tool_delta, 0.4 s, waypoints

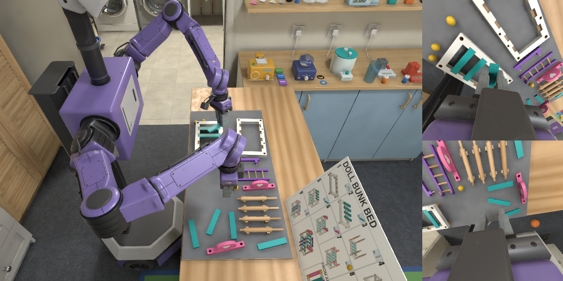R 43 735 482, 0 100 0, 1 0 -100, 27. L 40 787 858, 10 99 -9, 58 -13 -80, 19. Base. Camera 926, -1 72 69, 100 1 0

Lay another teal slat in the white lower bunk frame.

R500500500500500500500 L466505505492494539481 B500500500
